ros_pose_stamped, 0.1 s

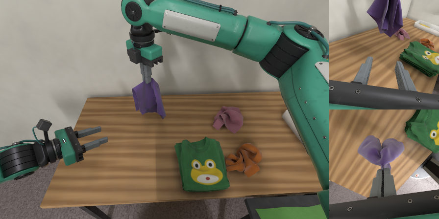R 585 34 1122, -1 -1 -100, -73 -69 1, 2. L 459 201 983, 56 -77 -30, -81 -58 -2, 45. Base. Head -3 46. Camera 136 -2 1432, 69 -4 -72, -5 -100 0
right_pose: {position: {x: 0.5849, y: 0.0341, z: 1.1215}, orientation: {x: 0.919, y: -0.395, z: -0.004, w: 0.006}}
right_gripper: {position: 0.0022}
left_pose: {position: {x: 0.4590, y: 0.2006, z: 0.9834}, orientation: {x: 0.716, y: -0.372, z: 0.529, w: 0.264}}
left_gripper: {position: 0.0449}
base: {forward: 0.0000, left: 0.0000, turn_left: 0.000}
head: {pan: -0.053, tilt: 0.798}

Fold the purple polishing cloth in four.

right_pose: {position: {x: 0.5860, y: 0.0333, z: 1.1226}, orientation: {x: 0.913, y: -0.407, z: 0.000, w: 0.005}}
right_gripper: {position: 0.0030}
left_pose: {position: {x: 0.4586, y: 0.1999, z: 0.9832}, orientation: {x: 0.709, y: -0.356, z: 0.545, w: 0.273}}
